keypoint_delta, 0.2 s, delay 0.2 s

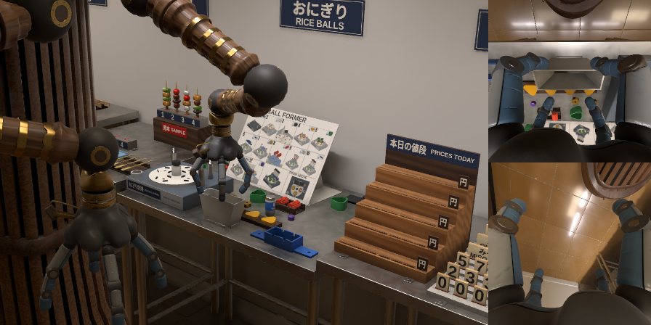R -262 643 1113, 0 100 0, 92 0 39, 195, tips 0 -110 179, 109 0 179, 0 109 179, -109 0 179. L -68 766 1969, -1 100 0, -100 -1 -5, 111, tips 0 65 179, 65 0 179, 0 -65 179, -65 0 179. Base. Camera 883, 0 33 95, 100 -1 0

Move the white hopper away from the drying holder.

R500500500t500500500m500500500r500500500 L500527500516501499486499500t500491500i492500500m500508500r508500500 B500500500
